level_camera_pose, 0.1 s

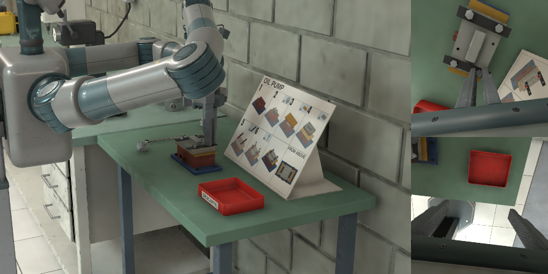R -23 476 1697, 0 100 0, 42 0 -91, 128. L 12 666 1985, 0 100 0, 55 0 84, 12. Camera 756, 0 31 95, 100 0 0
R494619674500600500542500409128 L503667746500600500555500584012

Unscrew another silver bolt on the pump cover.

L503666746500600500546500589000
